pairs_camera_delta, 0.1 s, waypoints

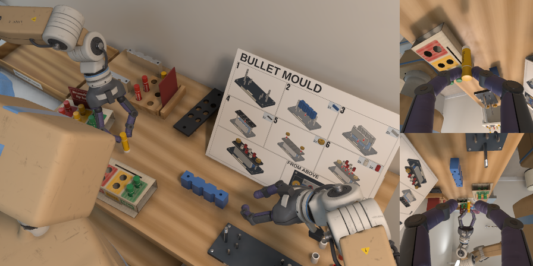R 110 141 958, -54 7 84, -64 60 -47, 24, tips 0 -21 146, 0 20 147. L -191 5 1150, 25 83 49, 84 -45 32, 11, tips 0 15 145, 0 -13 146. Base. Camera 1009, -3 -63 -77

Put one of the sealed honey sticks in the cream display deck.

R: position x=+0 y=+0 z=+0 rotation rx=+0.4 ry=-0.2 rz=+0.2 grip=+1 thumb thumb_x=+0 thumb_y=+0 thumb_z=+1 index index_x=+0 index_y=+0 index_z=+0 | L: position x=-10 y=+37 z=-29 rotation rx=+0.1 ry=+9.2 rz=+11.9 grip=-11 thumb thumb_x=+0 thumb_y=-9 thumb_z=-3 index index_x=+0 index_y=+14 index_z=-6
